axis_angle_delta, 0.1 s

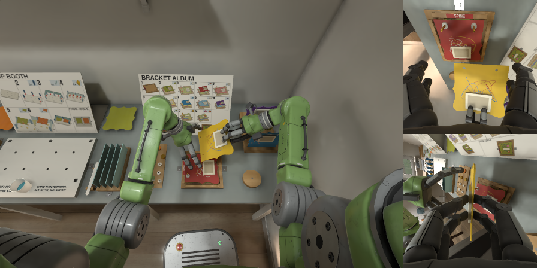R 472 -133 197, 6 78 -62, 16 -62 -77, 2, tips 18 -7 146, 18 11 146, -18 9 146, -18 -9 146. L 457 -16 156, -4 -42 -91, 100 -8 0, 126, tips 18 84 141, 18 -84 141, -18 -84 141, -18 84 141. Base. Head -5 57. Camera 102 -7 799, 54 -5 -84, -9 -100 0

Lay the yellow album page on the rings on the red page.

right position: -1.5 3.1 -3.6; rotation: 0.68 0.58 -0.45 11.1; gripper: 0.0; thumb: 0.0 2.4 -1.5; index: 0.0 -2.8 -1.5; middle: 0.1 -3.4 -2.2; ring: 0.0 2.5 -1.3
left position: 0.0 0.0 0.0; rotation: 0.66 -0.68 0.34 0.1; thumb: 0.0 0.0 0.0; index: 0.0 0.0 0.0; middle: 0.0 0.0 0.0; ring: 0.0 0.1 0.0
base: 0.0 0.0 0.0
